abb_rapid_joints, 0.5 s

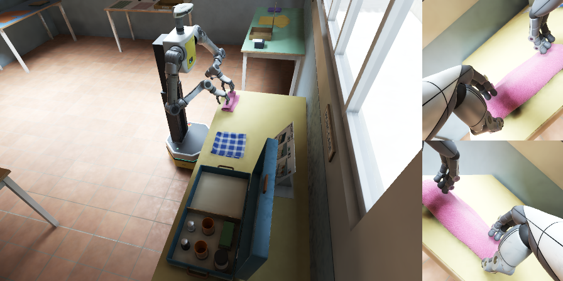R joints -6 23 -50 131 -19 -76 42, 411 -108 60, 13 2 -99, 97 19 13, 45, tips 14 20 134, 25 81 135, 7 81 135, -11 82 131. L joints 26 38 -84 130 -16 -88 85, 412 71 60, 13 -2 -99, -98 16 -13, 45, tips 14 -20 134, 25 -81 135, 7 -82 135, -12 -82 132. Torso joints 832. Base. Camera 819 -1765 1326, -22 67 -71, 96 26 -5
T_ROB_R: MoveAbsJ [-5.5,23.1,-49.9,131.0,-19.2,-76.4,42.4], vmax, fine, tool0;
T_ROB_R: g_MoveTo 44.8;
T_ROB_R: Set_thumb [13.6,20.1,134.3];
T_ROB_R: Set_index [24.7,81.1,135.2];
T_ROB_R: Set_middle [6.6,81.2,135.2];
T_ROB_R: Set_ring [-11.2,81.7,131.4];
T_ROB_L: MoveAbsJ [25.7,38.4,-84.0,130.3,-16.0,-88.1,84.8], vmax, fine, tool0;
T_ROB_L: g_MoveTo 45.1;
T_ROB_L: Set_thumb [13.6,-20.1,134.0];
T_ROB_L: Set_index [24.8,-81.3,135.3];
T_ROB_L: Set_middle [6.6,-81.5,134.9];
T_ROB_L: Set_ring [-11.5,-82.0,131.6];
Set_torso [832.4];
Set_base [0.0,0.0,0.0];

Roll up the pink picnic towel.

T_ROB_R: MoveAbsJ [-15.1,23.9,-48.6,120.4,-39.7,-49.2,53.8], vmax, fine, tool0;
T_ROB_R: g_MoveTo 42.6;
T_ROB_R: Set_thumb [13.5,21.6,134.3];
T_ROB_R: Set_index [24.7,80.8,135.2];
T_ROB_R: Set_middle [6.6,80.9,135.2];
T_ROB_R: Set_ring [-11.3,78.5,131.4];
T_ROB_L: MoveAbsJ [20.0,38.5,-88.4,119.0,-40.0,-78.5,94.6], vmax, fine, tool0;
T_ROB_L: g_MoveTo 44.3;
T_ROB_L: Set_thumb [13.5,-21.4,134.0];
T_ROB_L: Set_index [24.7,-81.5,135.3];
T_ROB_L: Set_middle [6.6,-82.3,135.9];
T_ROB_L: Set_ring [-11.6,-78.8,131.6];
Set_base [0.0,0.1,0.0];
